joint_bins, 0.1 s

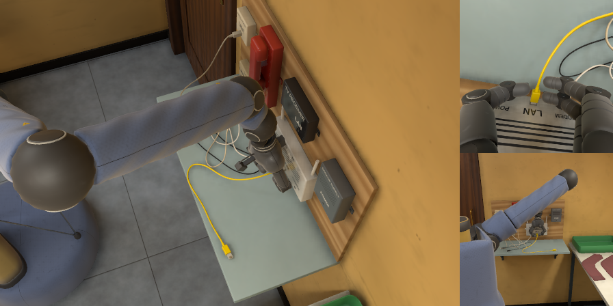R joints 16 122 -37 108 -52 16 34, 484 -835 71, 18 -8 -98, 37 93 -1, 20, tips 0 -22 159, 15 21 160, -15 21 160. Torso joints 567. Base. Camera -102 -1177 1238, 41 34 -85, 64 -77 0

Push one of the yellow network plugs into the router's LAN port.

128 128 128 128 128 128 128 36 128 128 128 128 128 128 128 128 128 128 128 128 128
